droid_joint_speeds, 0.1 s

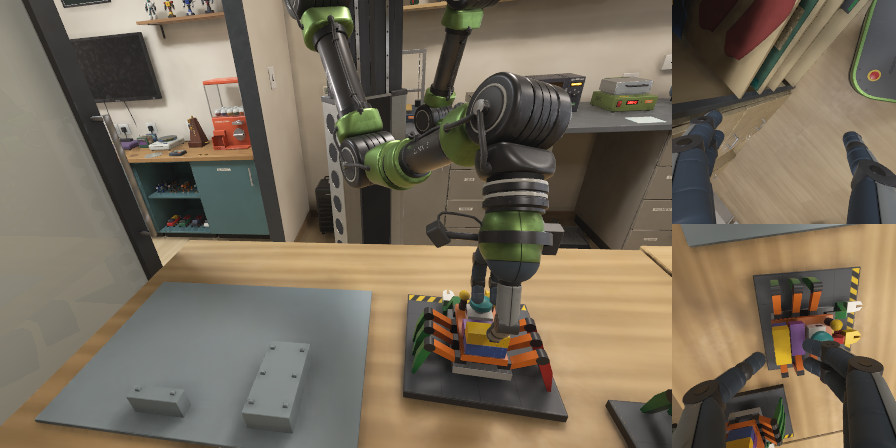R joints 2 27 92 -20 -90 -148, 640 -269 1000, -8 6 -100, -78 62 10, 40, tips 0 -29 145, 12 28 147, -12 28 147. L joints 0 -25 117 0 -107 0, 330 221 798, 42 0 -91, -91 0 -42, 126, tips 0 75 145, 12 -74 147, -12 -74 147. Torso joints 672. Base. Camera 841 -559 1312, -80 35 -48, 44 89 -8

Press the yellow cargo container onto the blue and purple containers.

[-0.36, 0.05, 0.45, -0.45, -0.63, -0.41, 0.41, 0.000, -0.014, -0.001, 0.000, 0.017, 0.004, 0.000, 0.014, 0.003, 0.01, 0.00, 0.00, 0.00, 0.00, -0.01, 0.00, 0.000, 0.000, 0.000, 0.000, 0.000, 0.000, 0.000, 0.000, 0.000, -0.001, 0.000, 0.000, 0.00]
